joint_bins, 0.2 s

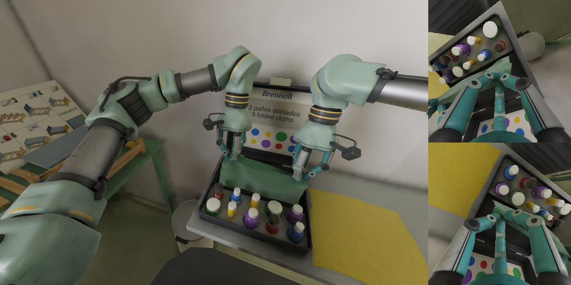R joints 112 22 -100 88 159 -116 13, 471 -87 148, -20 0 -98, 0 100 0, 8, tips 0 -7 147, 16 9 147, -7 7 148. L joints 101 25 -81 90 -122 138 107, 468 112 156, -20 0 -98, 0 100 0, 1, tips 0 3 148, 3 -8 148, -13 -7 145. Torso joints 244. Base. Head 20 36. Camera 109 30 475, 76 28 -59, 34 -94 0

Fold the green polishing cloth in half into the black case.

125 126 126 122 134 125 126 7 128 128 128 128 128 128 128 128 128 126 127 125 123 131 130 123 0 128 128 128 128 128 128 128 128 128 128 128 128 128 128 128
